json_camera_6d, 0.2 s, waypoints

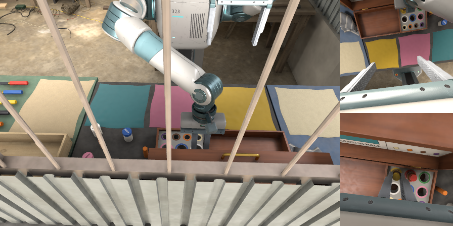R 97 140 780, 0 78 62, -100 -2 3, 22. L 190 -224 715, 1 64 77, -100 -2 3, 128. Base. Camera 784, -1 -64 -77
{"right": {"position": [0.097, 0.140, 0.780], "rotation": [-0.039, 0.620, -0.784, -0.999, -0.024, 0.031], "gripper": 0.022}, "left": {"position": [0.190, -0.224, 0.715], "rotation": [-0.033, 0.771, -0.636, -0.999, -0.022, 0.026], "gripper": 0.128}, "base": [0.000, 0.000, 0.000]}

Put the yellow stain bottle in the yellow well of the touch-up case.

{"right": {"position": [0.097, 0.145, 0.786], "rotation": [-0.040, 0.619, -0.785, -0.999, -0.024, 0.031], "gripper": 0.019}, "left": {"position": [0.190, -0.224, 0.715], "rotation": [-0.033, 0.770, -0.637, -0.999, -0.021, 0.027], "gripper": 0.128}, "base": [0.000, 0.000, 0.000]}
